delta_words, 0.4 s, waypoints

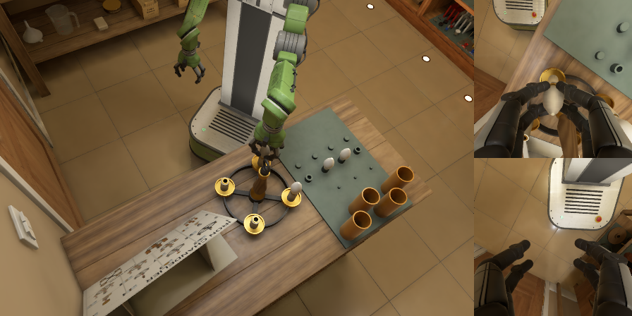R -106 1327 1139, 0 100 0, 92 0 -39, 70, tips 18 -43 147, 18 43 147, -18 43 147, -18 -43 147. L 177 1050 599, 0 100 0, 90 0 -43, 8, tips 19 12 146, 18 -13 146, -18 -13 145, -18 13 145. Base. Camera 2029, 7 88 48, 100 -8 0

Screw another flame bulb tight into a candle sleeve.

R right 0 open 1t500500500i500500500m500500500r500500500 L right 1 cw 48 close 8t500492497i500513495m500511496r500490496 B500500500
